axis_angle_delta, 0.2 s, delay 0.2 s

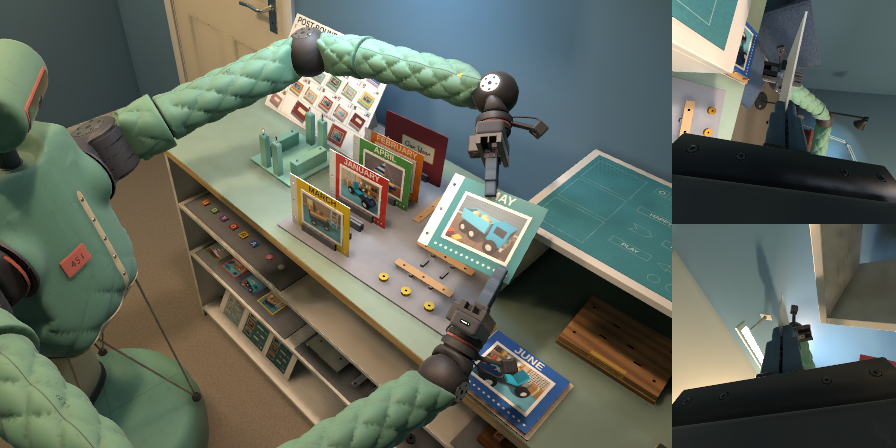R 976 7 1039, 36 74 57, 30 49 -82, 1. L 947 146 1111, 6 -87 -50, -30 -49 82, 1. Base. Camera 822 -704 1758, -14 73 -67, 98 20 1

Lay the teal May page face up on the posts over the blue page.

right position: 0.0 -0.1 0.0; rotation: 0.61 -0.23 0.76 0.1; gripper: 0.0
left position: 0.0 0.0 0.0; rotation: -0.06 -0.99 -0.14 0.4; gripper: 3.1
base: 0.0 0.0 0.0
